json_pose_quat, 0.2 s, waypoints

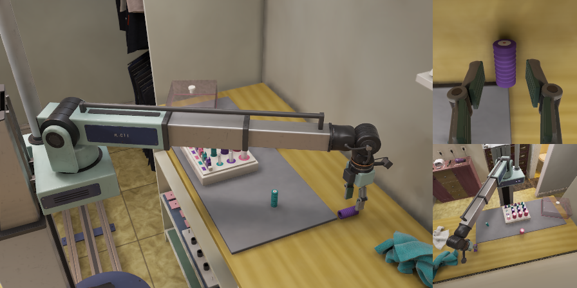R 814 -424 921, 0 1 -100, -1 -100 -1, 45. Base. Camera 67 -1230 1854, 29 77 -57, 93 -37 -3
{"arm": {"position": [0.814, -0.424, 0.921], "rotation": [0.003, -1.000, 0.006, 0.002], "gripper": 0.045}, "base": [0.000, 0.000, 0.000]}

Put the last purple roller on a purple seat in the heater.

{"arm": {"position": [0.815, -0.425, 0.918], "rotation": [0.002, -1.000, 0.008, 0.001]}}
